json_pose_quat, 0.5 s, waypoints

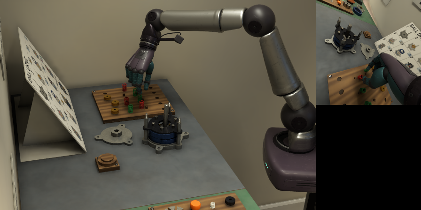R 580 -47 78, 0 0 -100, 43 90 0, 13, tips 15 26 124, 15 64 125, 6 44 72, -10 40 65, -21 39 59. Base. Camera 454 1466 844, 4 -88 -48, -100 -6 3
{"arm": {"position": [0.580, -0.047, 0.078], "rotation": [0.002, -0.221, -0.975, 0.000], "gripper": 0.013, "thumb": [0.015, 0.026, 0.124], "index": [0.015, 0.064, 0.125], "middle": [0.006, 0.044, 0.072], "ring": [-0.010, 0.040, 0.065], "little": [-0.021, 0.039, 0.059]}, "base": [0.000, 0.000, 0.000]}

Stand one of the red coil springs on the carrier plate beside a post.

{"arm": {"position": [0.583, -0.053, 0.057], "rotation": [0.002, -0.218, -0.976, -0.001], "gripper": 0.015, "thumb": [0.015, 0.025, 0.124], "index": [0.015, 0.068, 0.126], "middle": [0.006, 0.044, 0.075], "ring": [-0.010, 0.040, 0.066], "little": [-0.021, 0.039, 0.060]}}
